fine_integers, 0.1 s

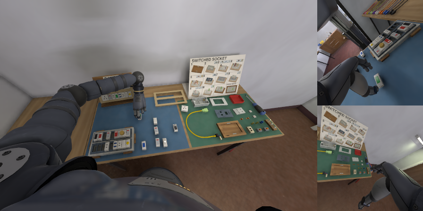R 360 -470 351, 0 0 -100, 97 -25 0, 96, tips 15 -12 123, 21 106 124, 4 106 125, -13 107 122, -28 104 102. L 464 229 76, 0 0 -100, 97 26 0, 53, tips 15 -13 125, 24 -81 126, 6 -81 126, -10 -40 66, -21 -39 59. Base. Camera 122 17 656, 59 14 -80, 23 -97 0
35951,-47035,35149,24780,19281,15,9600,1495,-1204,12306,2111,10565,12424,395,10633,12532,-1254,10668,12163,-2815,10436,10223,46422,22949,7588,-19084,-24937,-3,5344,1521,-1274,12480,2372,-8111,12564,620,-8125,12597,-962,-4026,6597,-2097,-3944,5936,0,0,0

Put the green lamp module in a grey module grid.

35979,-47060,35126,24783,19284,13,9600,1492,-1200,12307,2112,10562,12425,393,10631,12533,-1256,10666,12164,-2816,10434,10224,46431,22942,6178,-18974,-25019,-3,5354,1524,-1218,12481,2370,-8131,12565,616,-8132,12593,-963,-4027,6597,-2158,-3951,5886,5,1,-5
